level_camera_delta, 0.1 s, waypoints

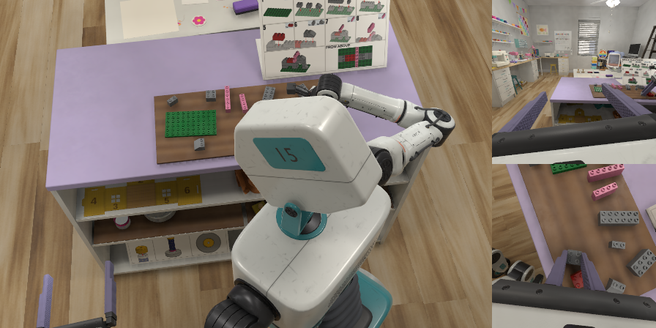R 118 1350 966, -34 93 14, 38 0 93, 30. L -378 1117 421, -14 10 98, 97 -16 16, 128. Base. Camera 2182, -1 85 53, 100 1 0

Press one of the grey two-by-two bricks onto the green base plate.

R500500500500501500470 L500499499 B500500500
